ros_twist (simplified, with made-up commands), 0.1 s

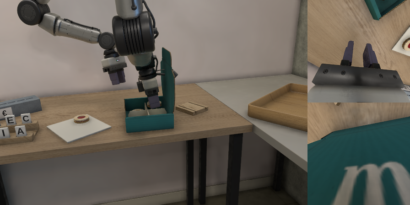R 231 26 851, 17 -5 -99, -26 -96 0, 54. L 138 195 914, 11 -20 -97, -87 -49 0, 26. Base. Camera -139 -894 1181, 35 88 -32, 92 -39 -4

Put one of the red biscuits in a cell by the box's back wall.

right_twist: {linear: {x: -0.001, y: 0.000, z: -0.078}, angular: {x: 0.00, y: 0.00, z: 0.00}}
right_gripper: {position: 0.054}
left_twist: {linear: {x: 0.000, y: 0.000, z: 0.000}, angular: {x: 0.00, y: 0.00, z: 0.00}}
left_gripper: {position: 0.026}
cmd_vel: {linear: {x: 0.000, y: 0.000}, angular: {z: 0.00}}
